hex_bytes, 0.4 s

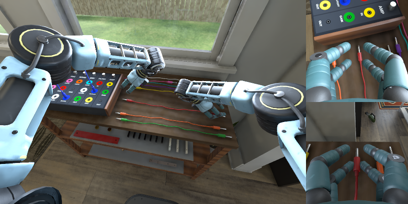R 314 479 363, 83 54 -14, -17 0 -99, 23, tips 19 -20 131, 19 20 131, -19 12 131, -19 -13 131. L -127 410 468, -59 77 23, 37 1 93, 22, tips 19 19 131, 19 -19 131, -19 -19 131, -19 19 131. Base. Camera 536, 0 75 67, 100 0 0

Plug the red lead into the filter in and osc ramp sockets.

8C8804760811504806CA380080080080080080080080080080080080065980C8457F2A86800CEE800800800800800800800800800800800800800800800
